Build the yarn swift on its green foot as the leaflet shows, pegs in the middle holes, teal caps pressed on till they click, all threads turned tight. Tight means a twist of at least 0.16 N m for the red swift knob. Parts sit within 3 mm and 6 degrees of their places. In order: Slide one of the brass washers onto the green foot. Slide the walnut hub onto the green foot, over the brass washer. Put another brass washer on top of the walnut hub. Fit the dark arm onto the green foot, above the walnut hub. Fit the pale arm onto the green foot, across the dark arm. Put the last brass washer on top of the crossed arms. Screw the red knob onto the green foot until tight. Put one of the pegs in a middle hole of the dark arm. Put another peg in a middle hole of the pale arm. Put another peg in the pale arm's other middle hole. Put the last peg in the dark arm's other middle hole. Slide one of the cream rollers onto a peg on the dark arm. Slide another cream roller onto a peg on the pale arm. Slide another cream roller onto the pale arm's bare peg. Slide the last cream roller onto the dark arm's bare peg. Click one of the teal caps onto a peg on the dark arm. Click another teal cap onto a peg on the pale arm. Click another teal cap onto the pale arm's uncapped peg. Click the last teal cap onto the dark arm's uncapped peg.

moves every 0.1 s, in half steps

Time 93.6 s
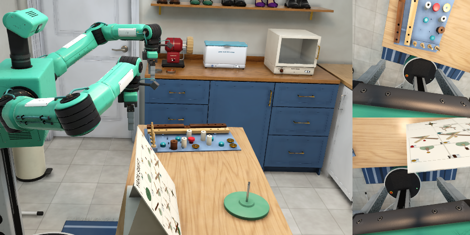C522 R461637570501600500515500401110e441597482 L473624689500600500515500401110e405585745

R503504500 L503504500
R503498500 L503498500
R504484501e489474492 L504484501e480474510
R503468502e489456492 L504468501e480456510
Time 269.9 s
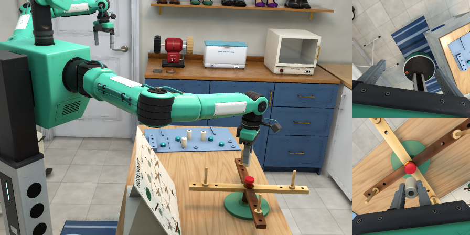C522 R569658541501600501458501409025e491597499 L404601752500600500580500440110e317562744

R524494393
R522494394
R524496393e464500475
R522498394e473502479
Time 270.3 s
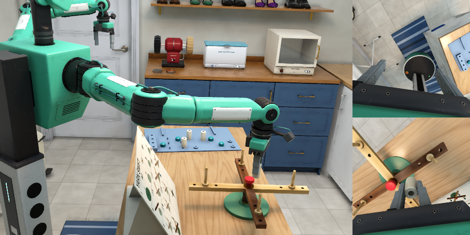C522 R573656518501600501458501409025e487596496 L404601752500600500580500440110e317562744

R521500403e478500483
R517510425
R513520452500500500500
R508516479
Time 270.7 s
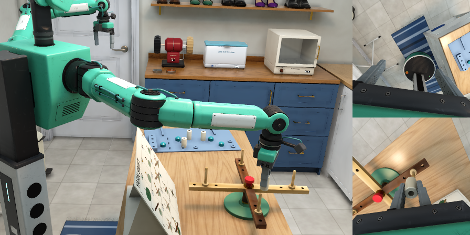C522 R576657502501600501458501409025e487597496 L404601752500600500580500440110e317562744

hold
hold
hold
R496510502
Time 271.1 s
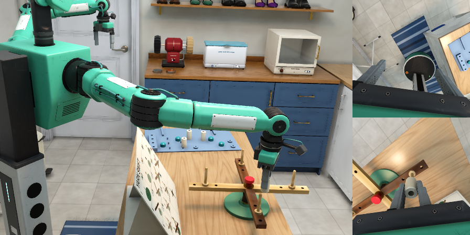C522 R576657501501600501458501409025e487597496 L404601752500600500580500440110e317562744

R488516506
R489518504
R496516502
R502516501
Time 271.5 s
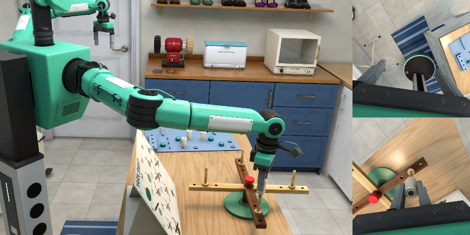C522 R573660502501600501458501409025e485597494 L404601752500600500580500440110e317562744

R504518501
R504524501
R504526498
R504520498
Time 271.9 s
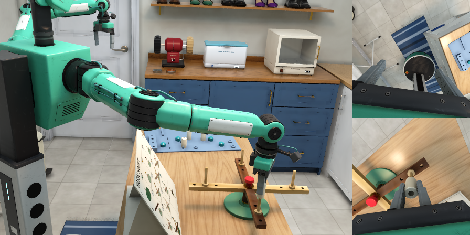C522 R573663502501600501458501409025e485597494 L404601752500600500580500440110e317562744

hold
hold
hold
R503534500
R503560500e484506488
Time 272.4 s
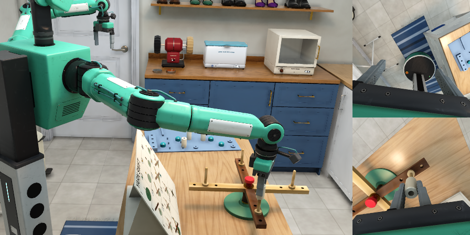C522 R573666502501600501458501409025e486598495 L404601752500600500580500440110e317562744

R504566501e486510489
R506558499502500501515e486506489
R504538501
R504516501500500500500
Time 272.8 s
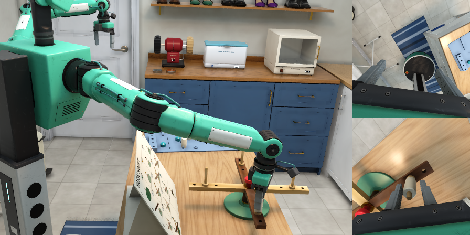C522 R573676502500600502458502409040e488600496 L404601752500600500580500440110e317562744

hold
hold
hold
hold
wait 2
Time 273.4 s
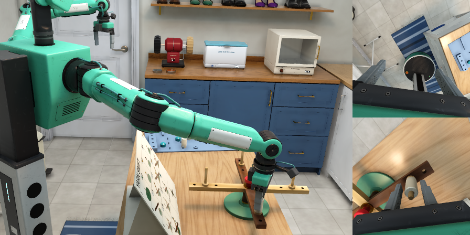C522 R573676502501600501458501409040e488600496 L404601752500600500580500440110e317562744

R503508500
hold
hold
hold
R506478499
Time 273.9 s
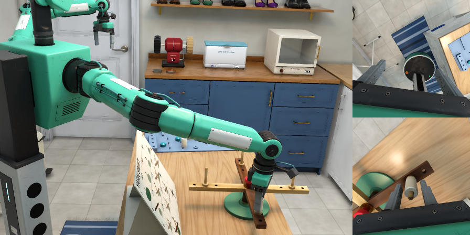C522 R573677502501600501458501409040e488600496 L404601752500600500580500440110e317562744

R505448504
R497430520e458484473
R487428543
R478450572
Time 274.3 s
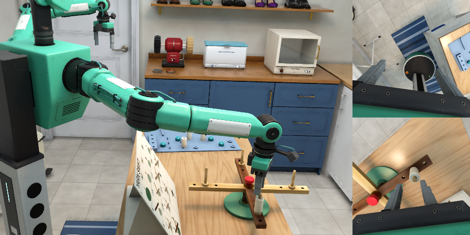C522 R572662507501600501458502409040e484597494 L404601752500600500580500440110e317562744

R470482593
R467506603e470492483
R467516603e480502487
R466520605
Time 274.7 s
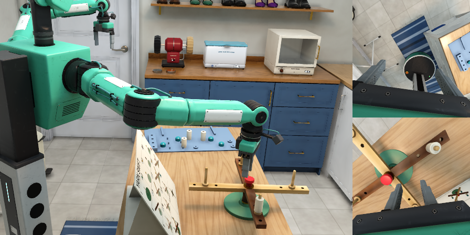C522 R565660527501600501458501409040e483596493 L404601752500600500580500440110e317562744

R465522606
R463522605
R465520606e505500504
R466518605e511504508
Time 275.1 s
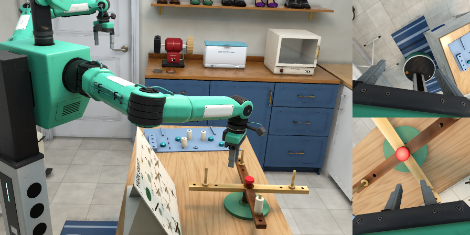C522 R556663549501600501458501409040e486596495 L404601752500600500580500440110e317562744

R466518605e518504513
R466520602e522502517
R466520605e527504521
R466520605e531506526
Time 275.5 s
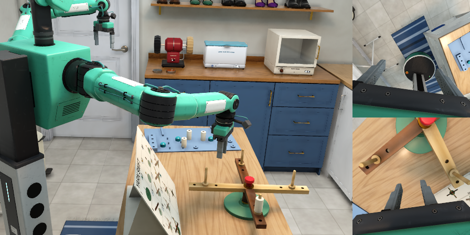C522 R549667572500600501458501409040e495597501 L404601752500600500580500440110e317562744

R466518602
R464518603
R466518605
R465520606
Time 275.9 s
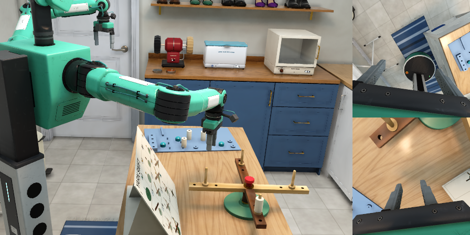C522 R541670594500600501458501409040e505599512 L404601752500600500580500440110e317562744

R467518603
R463518605
R464518603
R467518603e545510579
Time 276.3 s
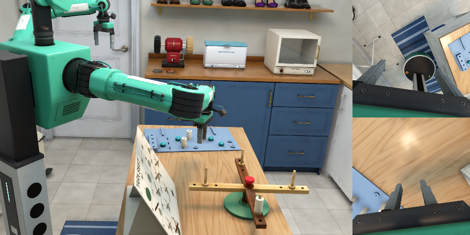C522 R533673616500600501458501409040e516603527 L404601752500600500580500440110e317562744

R466518605e542508587
R466518605e538508589
R464520603
R466518605
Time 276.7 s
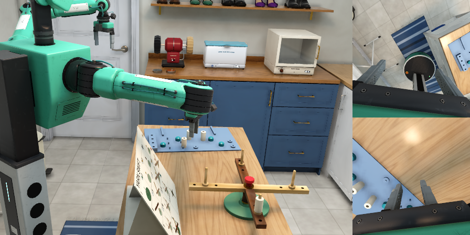C522 R525676639500600501458501409040e525606548 L404601752500600500580500440110e317562744

R466520602
R468528596
R473536582
R483540552
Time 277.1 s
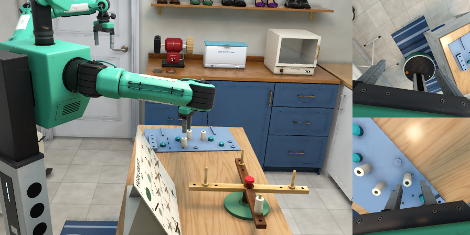C522 R518681659500600501458500409040e529611568 L404601752500600500580500440110e317562744

R493540525
R500528507
Re501492508
hold
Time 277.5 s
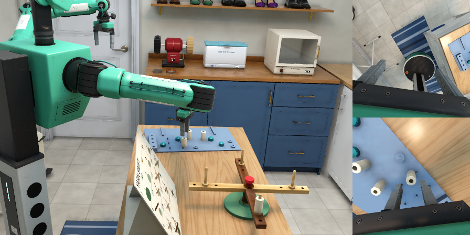C522 R516686662500600501458501409040e529612572 L404601752500600500580500440110e317561744

hold
hold
hold
hold
R502502501
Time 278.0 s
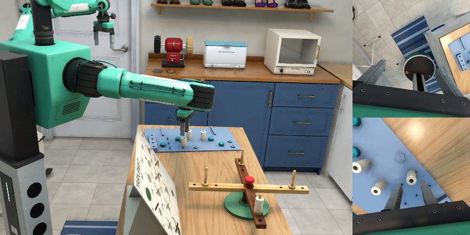C522 R516686662500600501458501409040e529612572 L404601752500600500580500440110e317562744

hold
hold
hold
R504534501
R503562500
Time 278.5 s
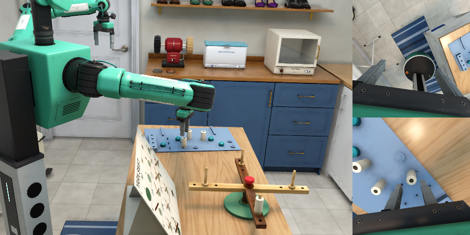C522 R516687662500600501458501409040e529613572 L404601752500600500580500440110e317562744

R503570500
R503560502
R502538501
hold
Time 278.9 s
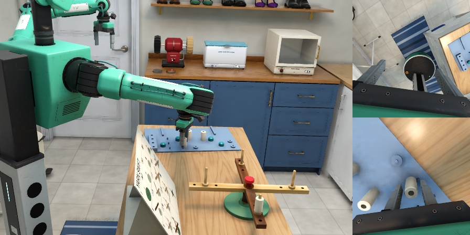C522 R516699662500600501458501409040e528618574 L404601752500600500580500440110e317562744

hold
R504504501500500500460
R504504501
hold
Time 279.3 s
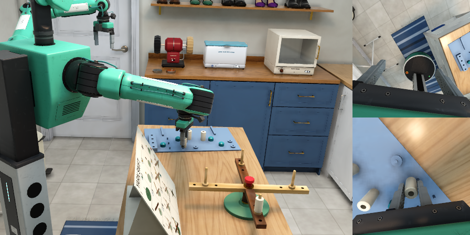C522 R516699662500600501458501409025e528618574 L404601752500600500580500440110e317562744

hold
hold
hold
R504478501
R511450496500502500500
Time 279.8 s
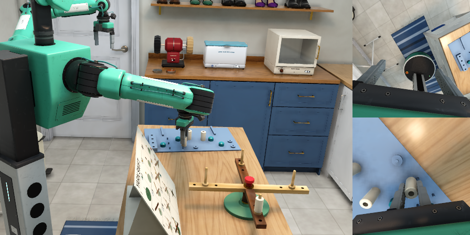C522 R517695662500600501458501409025e528617574 L404601752500600500580500440110e317562744

R534438475500504500500
R555446454500506500500
R573458440499508502500e498460433
R581472433499510502500
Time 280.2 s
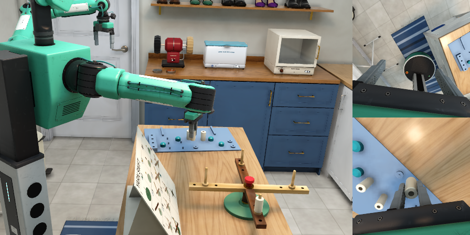C522 R528684651500600501454501411025e528610563 L404601752500600500580500440110e317562744

R584478433499510502500
R584480433500510500500
R582480432500510500500
R582480429500510500500
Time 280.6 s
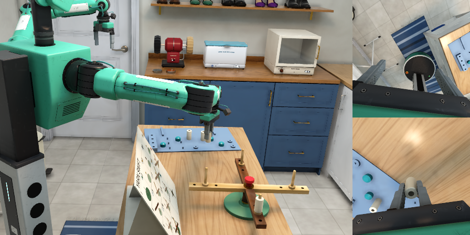C522 R545678636500600502447501415025e526607549 L404601752500600500580500440110e317562744

R578480426500510500500
R576480422498510499500
R575478421498510499500
R575478421499510502500
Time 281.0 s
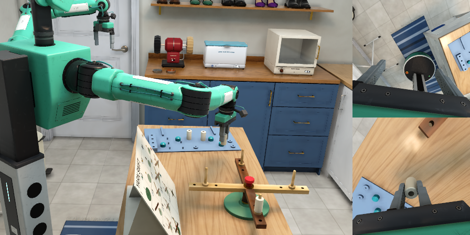C522 R560673619500600502441501419025e522605539 L404601752500600500580500440110e317562744

R570480420499510502500
R570480418500508500500
R568480416500510500500
R567480418500510500500
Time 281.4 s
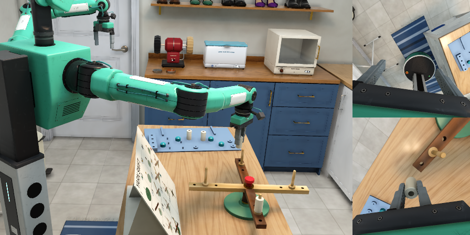C522 R574668601500600502435501424025e519603531 L404601752500600500580500440110e317562744

R567478415498510499500
R566478412498510499500
R565480414500510500500
R565480414500510500500
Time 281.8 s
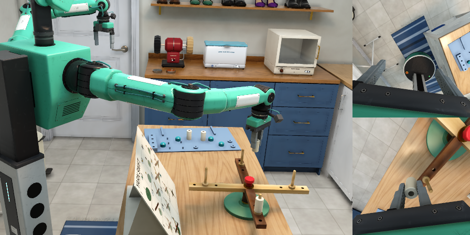C522 R587662583500600502430502429025e516602527 L404601752500600500580500440110e317562744

R564480413499510502500
R564480413497508500500
R565480414498510499500
R565480414498510499500e498488493
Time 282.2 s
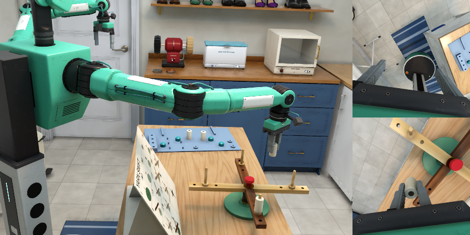C522 R599657564500600502425501434025e517602528 L404601752500600500580500440110e317562744

R566478412500510500500e503488502
R566480412500510500500e509490514
R567492418498508499500e514494528
R566504427498508499500e521492548 Le476500495
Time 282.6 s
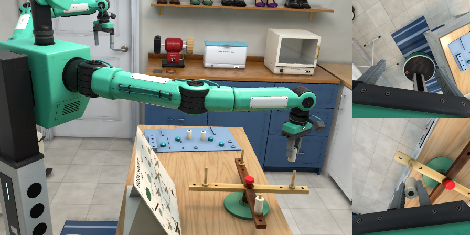C522 R611653545500600503421502439025e521601537 L404601752500600500580500440110e317561744

R550522450
R531532476496502499500
R520526490
hold
